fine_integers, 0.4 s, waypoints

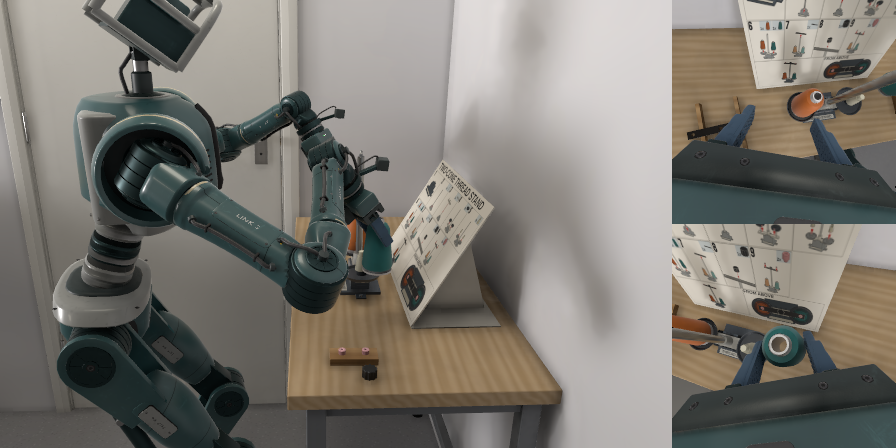R 472 -100 188, 55 15 -82, 27 -96 0, 53. L 469 223 233, 49 -27 -83, -50 -87 0, 78. Base. Camera 126 -1149 594, 22 92 -33, 97 -23 1
47242,-9978,18804,-28994,-3984,-9083,5260,46878,22280,23336,27751,-7402,8480,7793,0,0,0

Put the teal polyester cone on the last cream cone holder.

46660,-1165,21262,-28071,-6439,-8803,4875,46904,22281,23332,27747,-7404,8489,7793,-1,9,1
